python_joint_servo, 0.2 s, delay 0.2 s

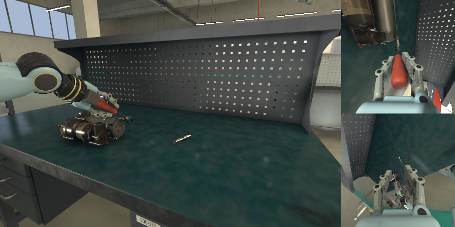R joints 113 -11 15 23 -99 -111, 700 -25 429, 28 40 -87, -69 -55 -47, 34. L joints 8 62 116 38 -53 -65, 571 456 135, 84 4 -54, 54 -11 83, 20. Torso joints 333. Head 26 16. Camera 163 40 275, 87 42 -27, 44 -90 0
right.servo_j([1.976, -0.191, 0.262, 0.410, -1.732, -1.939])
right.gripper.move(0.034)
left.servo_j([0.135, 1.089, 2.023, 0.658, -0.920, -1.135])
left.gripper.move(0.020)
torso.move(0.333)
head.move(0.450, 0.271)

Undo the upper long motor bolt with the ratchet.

right.servo_j([2.010, -0.191, 0.189, 0.414, -1.695, -1.953])
left.servo_j([0.098, 1.095, 2.016, 0.627, -0.877, -1.113])
left.gripper.move(0.000)
